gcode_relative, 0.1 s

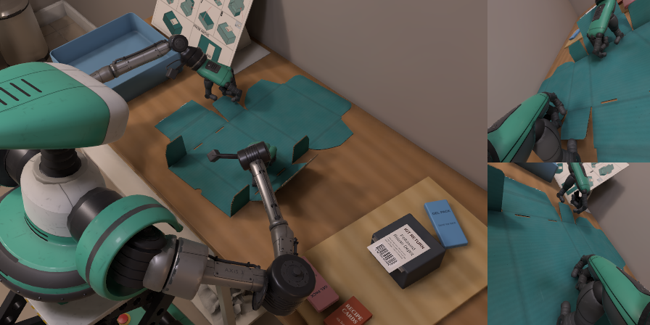R 523 -74 -1, 2 0 -100, 78 62 2, 29, tips 15 17 107, 16 78 108, 6 44 74, -10 40 66, -22 39 60. L 644 167 27, 6 -13 -99, -41 90 -14, 29, tips 15 -16 107, 16 -77 107, 6 -43 74, -10 -40 66, -21 -39 60. Base. Camera -132 -768 1157, 43 49 -76, 70 -71 -6

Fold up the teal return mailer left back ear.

T1 G91 G1 X0.0 Y0.0 Z0.0 A0.0 B0.0 C0.0 S31.2
T2 G91 G1 X-0.1 Y-4.6 Z6.7 A0.0 B0.0 C0.0 S27.1
